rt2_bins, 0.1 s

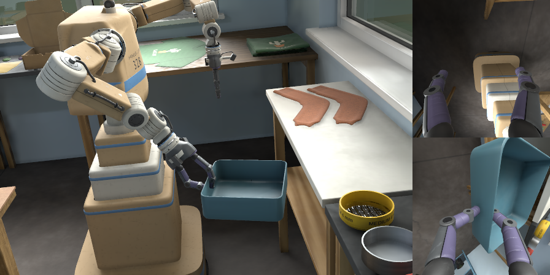R 310 -510 280, 59 -15 -80, 77 -20 61, 0, tips 0 -10 145, 0 6 146. L 379 154 344, 0 0 -100, 0 -100 0, 126, tips 0 75 146, 0 -74 147. Base. Camera 325 -1667 922, -1 92 -40, 99 -4 -10

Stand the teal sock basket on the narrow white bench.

0 128 128 136 128 128 128 255 128 128 128 128 128 128 128 128 135 128 128 128 0 128 128 128 128 128 128 128 128 128
